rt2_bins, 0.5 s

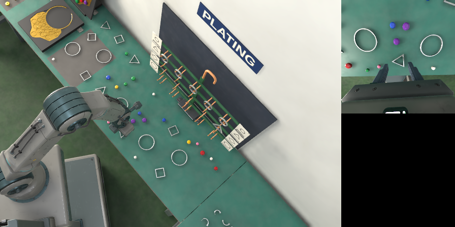R 210 -368 48, 0 -1 -100, -83 -55 0, 55. Base. Camera -181 -359 1485, 28 -15 -95, -21 -97 9

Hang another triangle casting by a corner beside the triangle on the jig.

0 129 127 101 128 128 128 128 128 128 128
